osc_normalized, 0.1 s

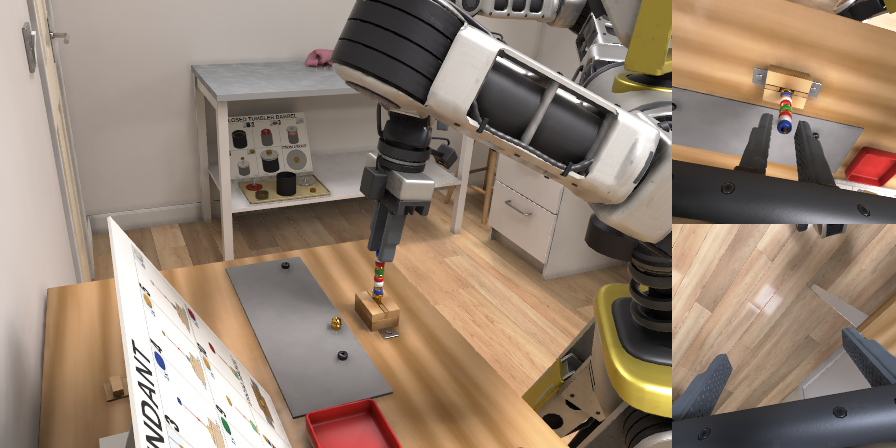R 308 -348 207, 0 0 -100, 0 100 0, 110. L 347 54 117, 12 9 -99, -61 79 0, 23. Base. Camera 230 778 506, 22 -87 -44, -96 -26 4

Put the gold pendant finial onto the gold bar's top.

[0.000, 0.000, 0.000, 0.000, 0.000, 0.000, -1.00, 0.021, 0.017, 0.023, 0.000, 0.000, 0.000, 0.57, 0.000, 0.000, 0.000]
